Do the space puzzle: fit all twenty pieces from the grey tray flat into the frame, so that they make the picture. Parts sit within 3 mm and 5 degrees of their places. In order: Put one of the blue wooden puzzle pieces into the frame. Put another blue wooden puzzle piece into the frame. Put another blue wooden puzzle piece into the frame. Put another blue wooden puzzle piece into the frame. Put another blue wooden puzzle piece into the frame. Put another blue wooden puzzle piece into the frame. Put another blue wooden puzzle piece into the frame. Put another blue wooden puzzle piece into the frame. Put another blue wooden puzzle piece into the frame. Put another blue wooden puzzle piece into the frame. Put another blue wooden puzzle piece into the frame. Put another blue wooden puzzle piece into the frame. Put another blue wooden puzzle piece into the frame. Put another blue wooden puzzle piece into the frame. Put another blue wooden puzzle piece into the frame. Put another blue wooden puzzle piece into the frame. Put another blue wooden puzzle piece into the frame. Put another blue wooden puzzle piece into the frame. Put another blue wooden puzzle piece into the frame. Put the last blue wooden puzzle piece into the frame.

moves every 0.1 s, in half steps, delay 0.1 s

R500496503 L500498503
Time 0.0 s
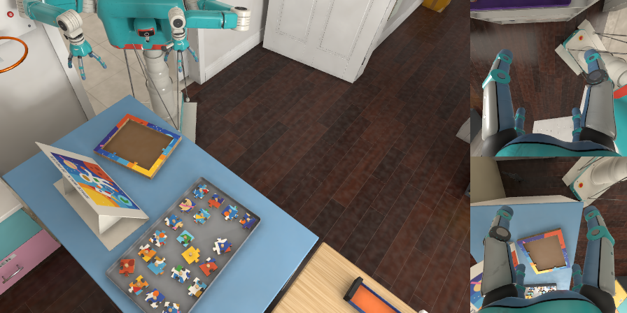C554 R352742536499600499600501504126t500427623i572500623m500572623r428500623e296701579 L450757570501600500400501496126t500573623i573500623m500427623r427500623e517714594

R500490503e500512493 L500490503
R500476503e499524486 L500476503e498504494
R500460503e504524482 L500460500e496502491
R501452502e510516483 L501454502e493496490
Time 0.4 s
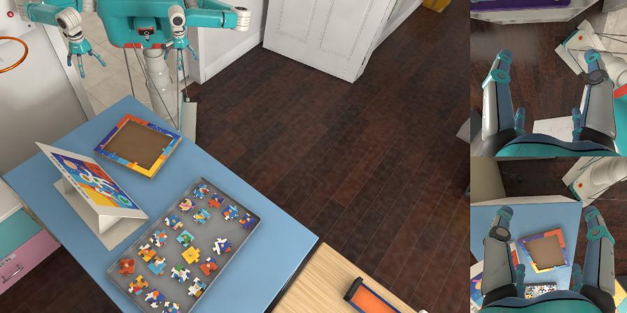C554 R352738536500600499600501504126t500427623i572500623m500572623r428500623e295703577 L450753570501600500400501496126t500573623i573500623m500427623r427500623e517714594

R501454502e511508485 L501452502e494486492
R498460501e511504487 L500460503e495482494
R498474501e507508490 L498474501e496488498
Re507516493 Le498502497
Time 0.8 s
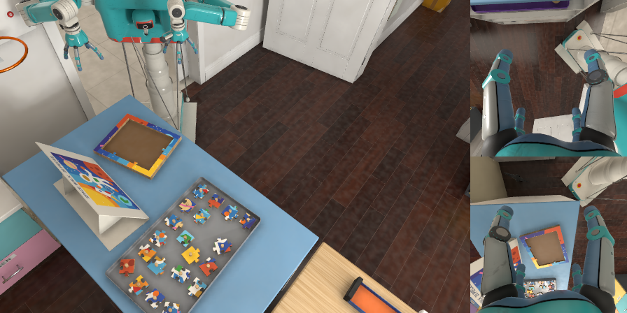C554 R352729536500600499600500504126t500427623i572500623m500572623r428500623e298705574 L450744570501600500400501496126t500573623i573500623m500427623r427500623e515711592

L501498502
hold
hold
R500496503
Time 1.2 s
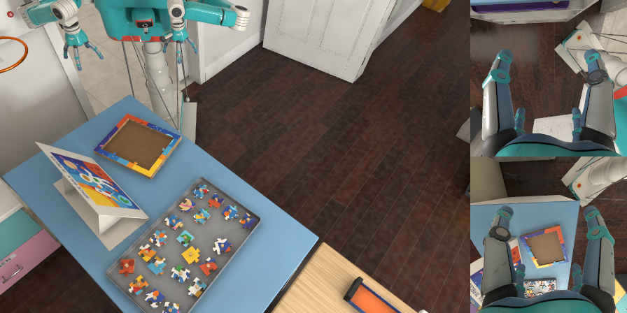C554 R352729536499600499600501504126t500427623i572500623m500572623r428500623e299707573 L450744570501600500400501496126t500573623i573500623m500427623r427500623e515712592

B499500502
B493500512
B484500529
R504494509 L501494509 B475500546
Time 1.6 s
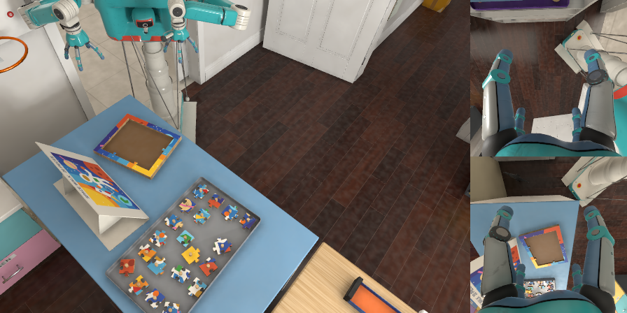C554 R354730536499600500600501506126t500427623i572500623m500572623r428500623e299707573 L451745572501600501400501494126t500573623i573500623m500427623r427500623e516711594

L501494509 B469500558
R501498502 B464501571
B462502578
R500498500 L501498502 B462503583
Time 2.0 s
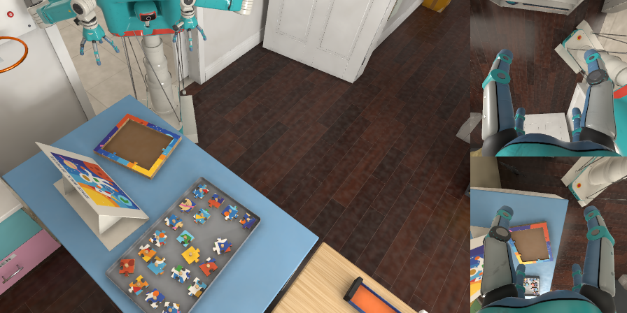C554 R369729546499600499598501519126t500427623i572500623m500572623r428500623e309707574 L460744595501600501402501480126t500573623i573500623m500427623r427500623e520711623

B465505584
B471507577
B478508566
B487509551
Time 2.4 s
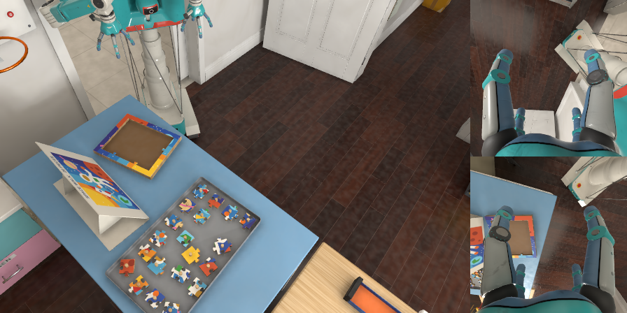C554 R384729557499600499594501534126t500427623i572500623m500572623r428500623e320707576 L466744619501600500406501466126t500573623i573500623m500427623r427500623e522711656

R500498500 B498511535
L500500497 B509512524
R502500496 B521513516
L499498496 B532513512
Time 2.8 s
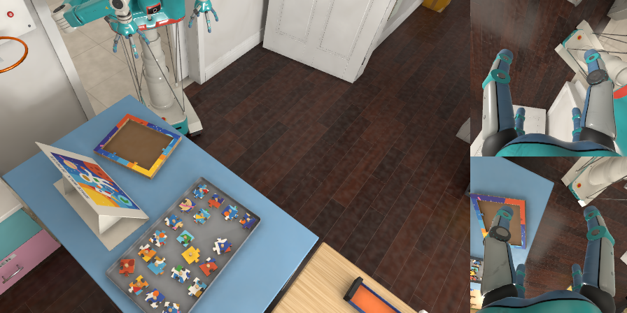C554 R401729556500600499589501546126t500427623i572500623m500572623r428500623e335707568 L475744627501600500411501454126t500573623i573500623m500427623r427500623e524711674

R495498496 L498498494 B542513518
R502498499 L503500498 B551514527
B558515533
L503498500 B562516537
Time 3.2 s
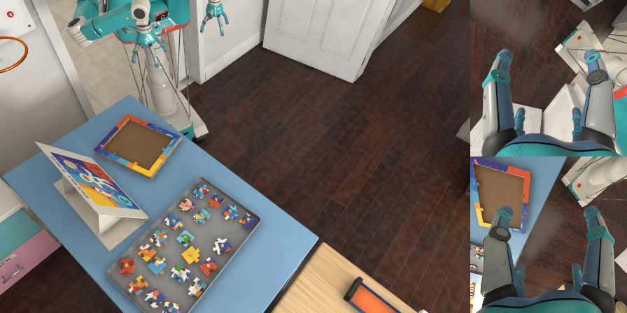C554 R425729540500600499583501556126t500427623i572500623m500572623r428500623e356707546 L491744619501600501417501444126t500573623i573500623m500427623r427500623e533711672

B563517538
B563518536
R501498502 B560519532
B556520528
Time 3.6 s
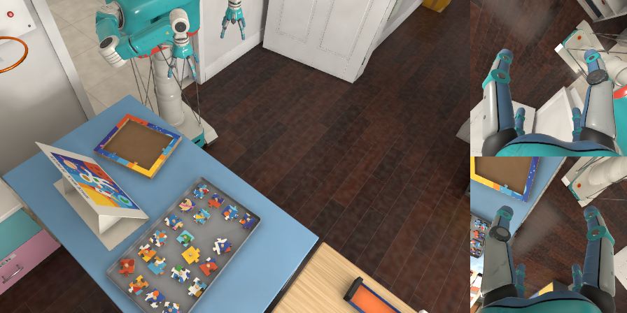C554 R464729523500600499572501569126t500427623i572500623m500572623r428500623e394707518 L514744613500600501428501430126t500573623i573500623m500427623r427500623e546711673

B548521521
B539522512
B527523502
R491494504 B516524492
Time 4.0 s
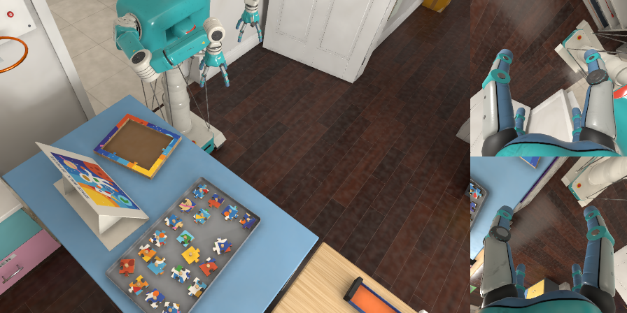C554 R493729514500600499563501578126t500427623i572500623m500572623r428500623e426707500 L531744610500600501437501422126t500573623i573500623m500427623r427500623e556711674

B506525483
L496496501 B505525479
B512524491
B521523490
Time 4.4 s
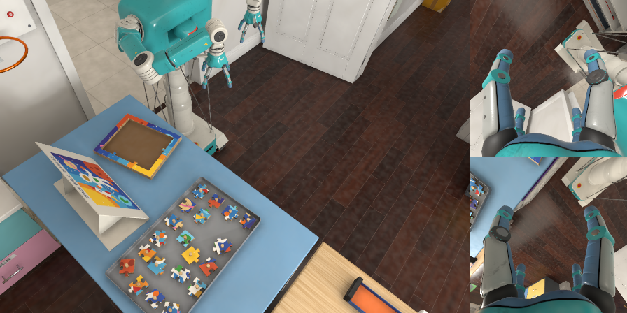C554 R494729512501600499563500578126t500427623i572500623m500572623r428500623e431707496 L533743608501600501437501422126t500573623i573500623m500427623r427500623e560711671

B529523483
B537522480
B545521478
B552520478
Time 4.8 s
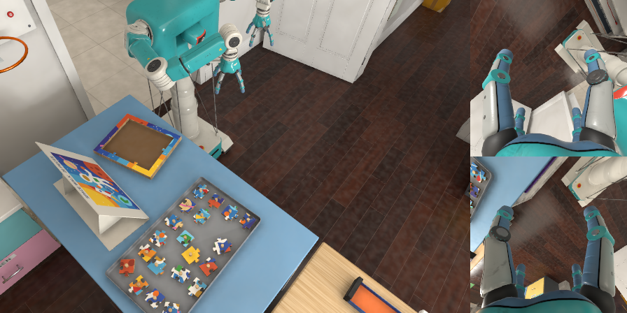C554 R507729505500600499562501579126t500427623i572500623m500572623r428500623e443707489 L545744601500600501439501421126t500573623i573500623m500427623r427500623e569711666

R503500498 B558519478
B563518478
B567517478
B570516478
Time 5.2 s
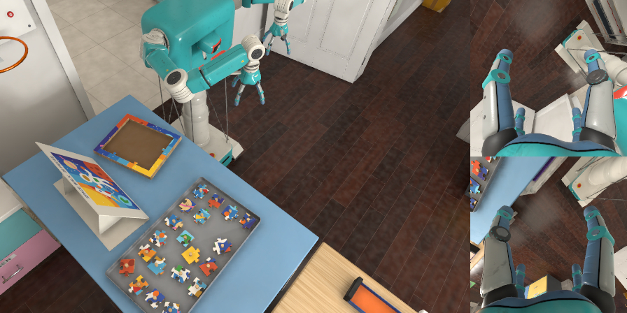C554 R528729489500600499562501579126t500427623i572500623m500572623r428500623e462707474 L565744585500600501439501421126t500573623i573500623m500427623r427500623e587711652

B571515478
B573513478
B572512478
B571511478
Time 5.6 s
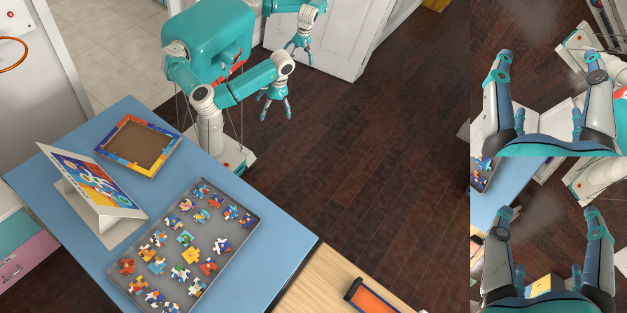C554 R552729470500600499561501579126t500427623i572500623m500572623r428500623e486707456 L589744567500600501439501421126t500573623i573500623m500427623r427500623e611711633

B567510478
B564509478
B559508477
L496496501 B554507477
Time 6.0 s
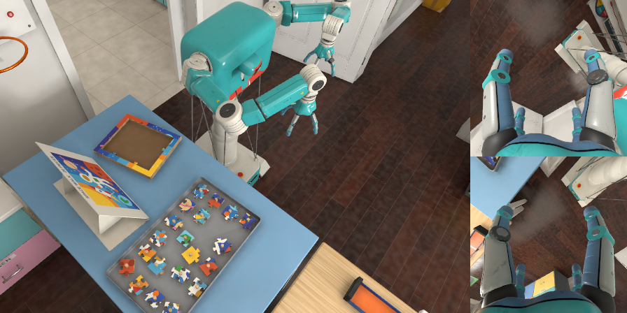C554 R575729453500600499561501579126t500427623i572500623m500572623r428500623e509707438 L612744550500600501439501421126t500573623i573500623m500427623r427500623e634711616

B548506477
B541506477
B533505477
B525505477
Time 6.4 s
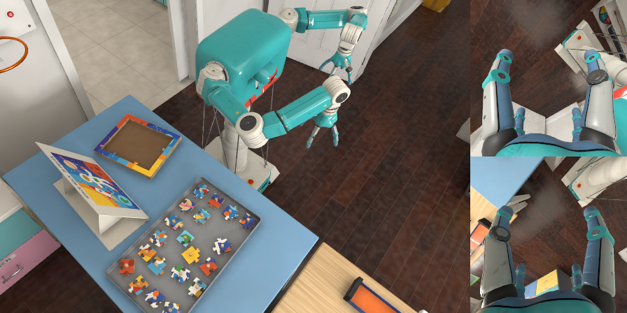C554 R590729441500600499561501579126t500427623i572500623m500572623r428500623e526707425 L627744538500600501439501421126t500573623i573500623m500427623r427500623e650711603

B517505478
hold
hold
hold
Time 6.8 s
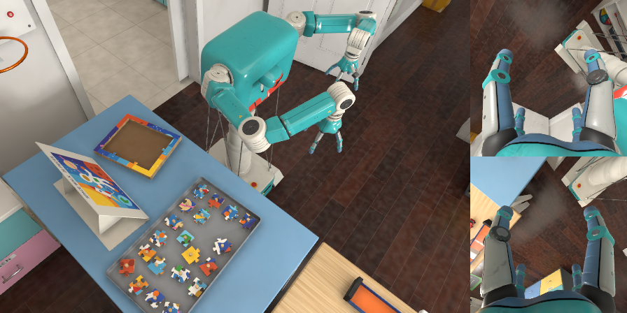C554 R591729436500600499564501577126t500427623i572500623m500572623r428500623e528707421 L631744530500600501436501423126t500573623i573500623m500427623r427500623e658711594

L500498503
hold
hold
hold
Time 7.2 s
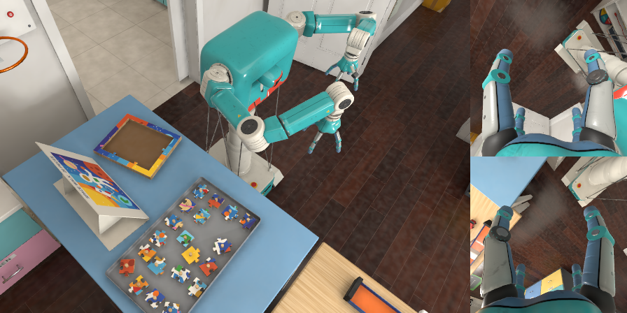C554 R591729436500600499564501577126t500427623i572500623m500572623r428500623e527707421 L631744530500600501436501423126t500573623i573500623m500427623r427500623e659711594

hold
hold
B500500500
R498496501
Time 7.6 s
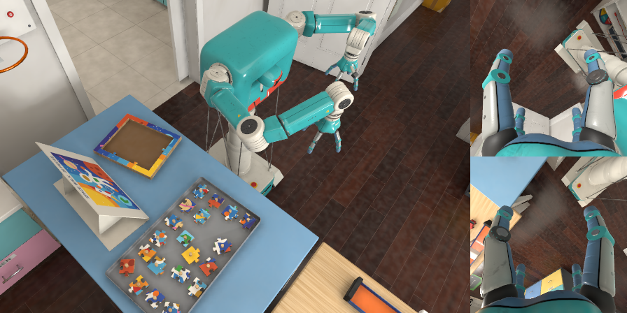C554 R590729436500600499564501577126t500427623i572500623m500572623r428500623e527707421 L631744531500600501436501423126t500573623i573500623m500427623r427500623e658711594

R503492500500500497500
R509486499498498494500
R516482496497498490500e511504505
R523476494497496485500e514510505
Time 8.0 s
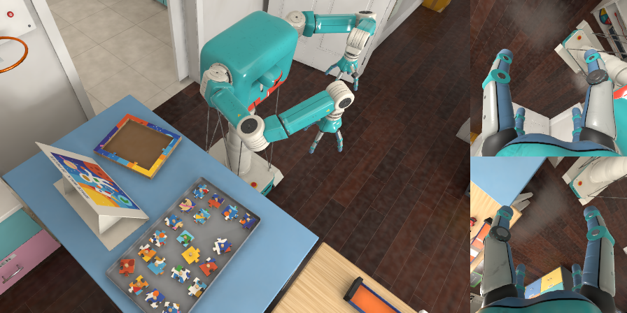C554 R592727435503600498564499577126t500427623i572500623m500572623r428500623e527706421 L631744531500600501436501423126t500573623i573500623m500427623r427500623e658711594

R527470493496496484500e512506506
R532462489496496481500e513502508
R535458487495496479500e517506510
R537452483495498476500e521506512
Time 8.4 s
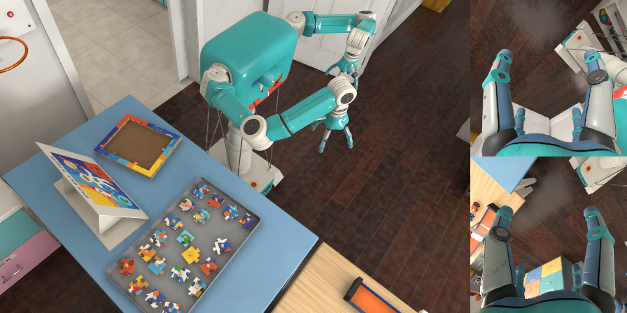C554 R599721433516599496561493579126t500427623i572500623m500572623r428500623e530707423 L631744531500600501436501423126t500573623i573500623m500427623r427500623e658711594

R536450479494498475500e522512514
R537448473496498474500e526510516
R537448469496500474500e527510517
R533450464496502474500e524512517
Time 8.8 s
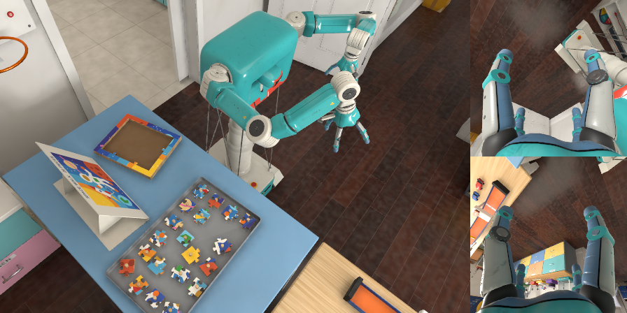C554 R608710427534594493558485580126t500427623i572500623m500572623r428500623e535709426 L631744531500600501436501423126t500573623i573500623m500427623r427500623e658712594

R528458460495504476500e528514519
R525466452498504480500e527514520
R523478449500506483500e528516522
R519492447502506486500e530516525 Le500502500
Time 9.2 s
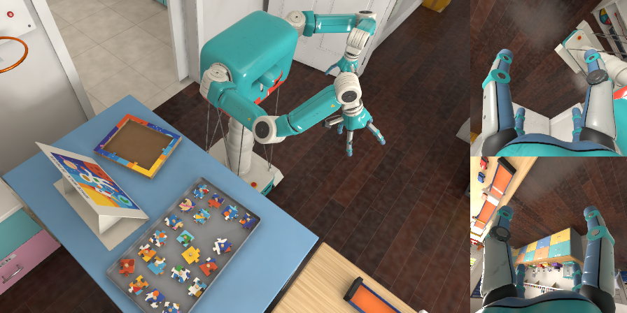C554 R614703418548587490556477579126t500427623i572500623m500572623r428500623e541711430 L631744531500600501436501423126t500573623i573500623m500427623r427500623e658711594

R515508449504506492500e531520529
R512530452506506498500e530520528
R511552457506504505500e529522531
R511572465507500510500e532524534
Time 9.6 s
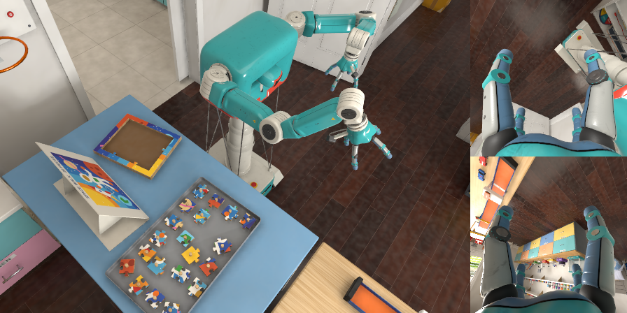C554 R617707407552585492558472576126t500427623i572500623m500572623r428500623e548715436 L631744531500600501436501423126t500573623i573500623m500427623r427500623e658711594

R511590477511498515500e531522532
R507606493512494521500e526528536
R501612504513492525500e525524534
R487584492509506523500e518514529
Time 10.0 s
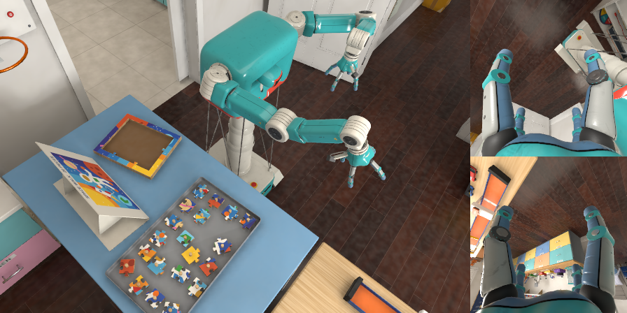C554 R619728403541591502559472576126t500427623i572500623m500572623r428500623e554720443 L631744531500600501436501423126t500573623i573500623m500427623r427500623e658711594

R461530456504538516500e508496511
R435488426501564512500e499484496
R418474414501576509500e495478489
R413478420504576509500e491480491
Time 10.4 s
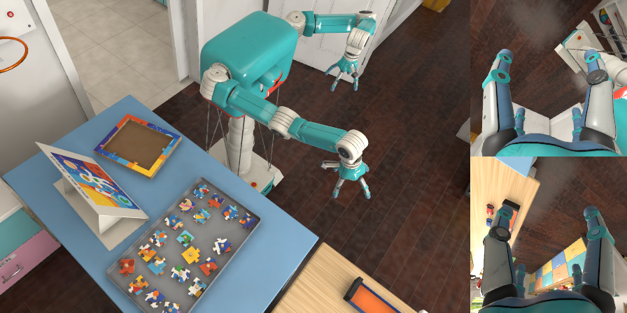C554 R609734392530595496582476552126t500427623i572500623m500572623r428500623e556720445 L631744531500600501436501423126t500573623i573500623m500427623r427500623e658711594

R406482427505576511500e491478487
R389486427509582509500e488480484
R356488414512598503500e477482472
R319492403516616498500e465482461
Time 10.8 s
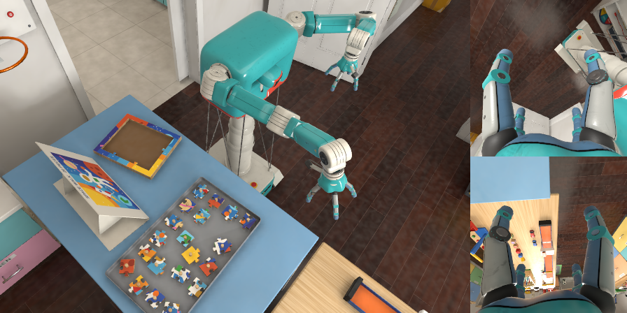C554 R587731376520597487598479495126t500427623i572500623m500572623r428500623e554715443 L631744531500600501436501423126t500573623i573500623m500427623r427500623e658711594

R299496408515624494500e460482455
R297500427511624492500e461484459 Le500502500
R305508448507618493500e463486465
R316514470508610494500e464488467
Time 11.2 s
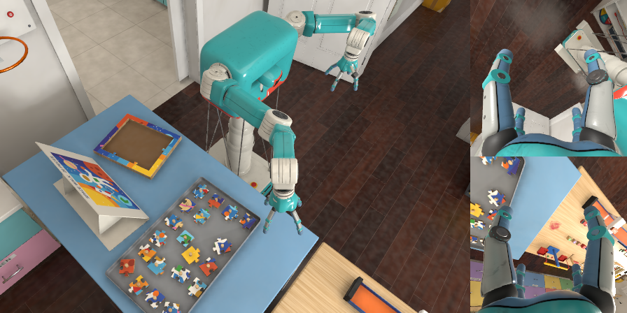C554 R545732359512598483553479418126t500427623i572500623m500572623r428500623e546711434 L631744531500600501436501423126t500573623i573500623m500427623r427500623e659711594

R328522491511602495500e466488473
R340526507512596496500e468490476
R360532522513584498500e470494479
R378532529514576499500e472494481 Le501496502
